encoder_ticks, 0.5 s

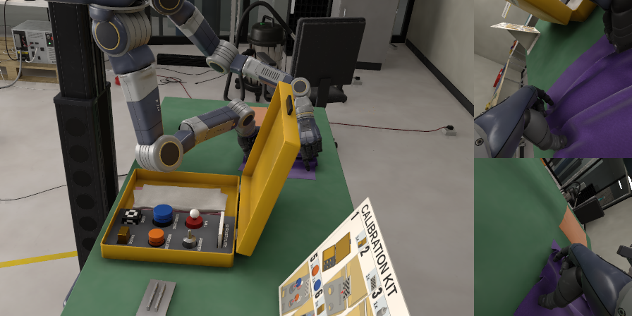R joints 18 21 -72 83 37 -52 -51, 384 101 15, 26 3 -97, -4 100 2, 51, tips 15 1 124, 15 91 126, 6 43 74, -10 40 66, -22 39 59. L joints 29 45 -68 52 79 -55 -88, 573 99 15, 26 0 -97, -4 100 -1, 46, tips 15 -4 124, 15 -86 125, 6 -43 74, -9 -40 66, -21 -39 59. Torso joints 664. Base. Camera 427 -1230 771, -5 86 -50, 99 9 6
2258,2287,1223,2989,2471,1456,1468,51,15,1,124,15,91,126,6,43,74,-10,40,66,-22,39,59,2375,2565,1279,2643,2949,1424,1041,46,15,-4,124,15,-86,125,6,-43,74,-9,-40,66,-21,-39,59,664,0,0,2048

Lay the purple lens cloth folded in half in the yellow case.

2259,2287,1223,2987,2473,1458,1466,29,16,16,124,16,77,126,6,43,70,-10,40,64,-21,39,56,2374,2564,1280,2641,2951,1424,1038,29,15,-18,125,16,-73,125,6,-43,71,-9,-40,63,-21,-39,56,664,0,0,2048
